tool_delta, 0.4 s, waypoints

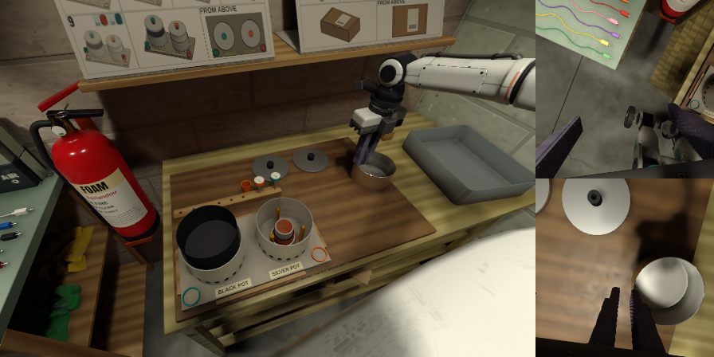R 280 454 502, -1 100 -1, 94 1 33, 16. L -447 171 13, 0 100 0, 63 0 78, 128. Base. Head -26 47. Camera 1329, 0 73 68, 100 0 0

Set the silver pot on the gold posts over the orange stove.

R504514510499501500500 L500499500500500500500 B500500500
